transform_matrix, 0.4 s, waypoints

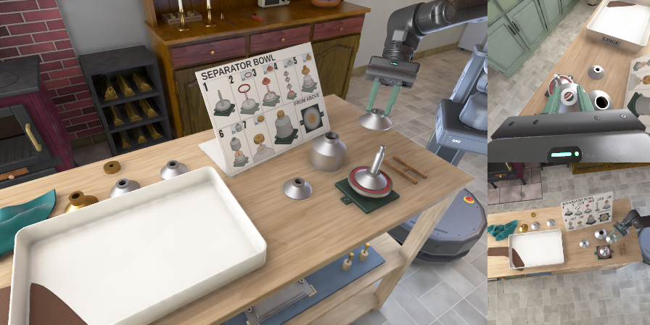R 689 -413 212, 70 -4 -72, -6 -100 0, 31. Base. Camera 1406 -446 574, -69 -32 -64, -42 91 0
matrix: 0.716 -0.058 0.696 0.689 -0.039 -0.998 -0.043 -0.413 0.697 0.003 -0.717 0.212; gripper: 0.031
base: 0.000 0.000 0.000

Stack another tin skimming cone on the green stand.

matrix: 0.716 0.023 0.698 0.761 0.014 -1.000 0.018 -0.381 0.698 -0.003 -0.716 0.208; gripper: 0.022
